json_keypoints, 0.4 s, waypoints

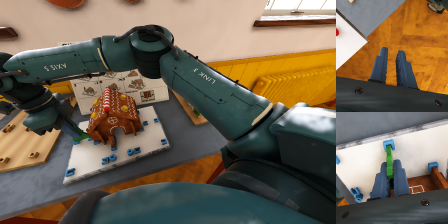R 450 91 65, -3 -13 -99, 98 -20 -1, 7. L 348 390 292, 0 1 -100, -94 -35 0, 15. Base. Head -32 43. Camera 100 -44 364, 62 -39 -68, -53 -85 0
{"right": {"points": [453.7, 106.2, 184.2, 436.7, 93.8, 65.3, 463.1, 88.4, 65.1]}, "left": {"points": [347.7, 389.5, 411.5, 331.6, 384.4, 291.5, 364.1, 396.3, 291.6]}, "base": [0.0, 0.0, 0.000], "head": [-0.563, 0.746]}

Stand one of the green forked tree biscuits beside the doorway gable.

{"right": {"points": [451.1, 95.2, 177.3, 436.0, 92.3, 57.6, 462.6, 86.9, 57.4]}, "left": {"points": [347.7, 389.6, 411.4, 331.6, 384.5, 291.4, 364.1, 396.4, 291.5]}, "base": [0.0, 0.1, 0.001]}
